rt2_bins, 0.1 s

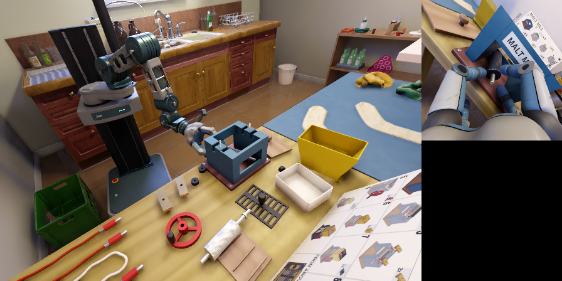R 643 412 32, 83 49 -26, 50 -86 0, 37, tips 0 -28 157, 37 0 157, 0 28 157, -94 0 157. Base. Camera 1197 179 524, -75 28 -60, 41 91 -10

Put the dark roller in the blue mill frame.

0 130 129 128 128 128 128 196 128 128 128 128 128 128 128 128 128 128 128 128 128 128 128
